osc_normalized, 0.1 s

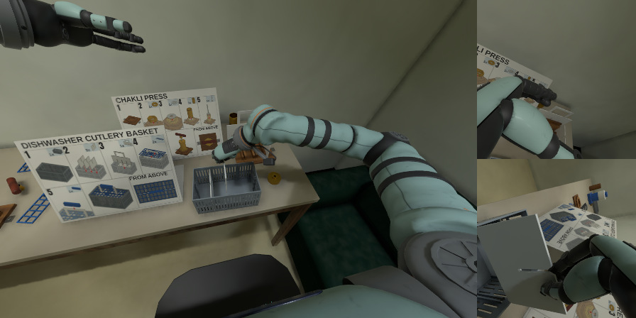R 435 -43 1046, 44 3 -90, -9 100 -1, 0, tips 13 33 105, 18 45 105, 3 43 106. L 459 88 1364, 7 -97 -22, -90 -16 40, 81, tips 13 10 103, 18 -89 104, 3 -89 105. Base. Head -12 46. Camera 104 -16 1435, 63 -14 -76, -21 -98 1

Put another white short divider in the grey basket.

[-0.001, -0.001, -0.014, 0.000, 0.000, 0.000, 0.99, 0.000, 0.000, 0.000, 0.000, 0.000, 0.000, 0.000, 0.000, 0.000, 0.000, 0.000, 0.000, 0.000, 0.000, 0.000, -1.00, 0.000, 0.000, 0.000, 0.000, 0.000, 0.000, 0.000, 0.000, 0.000, 0.000, 0.000, 0.000, 0.000, 0.000]
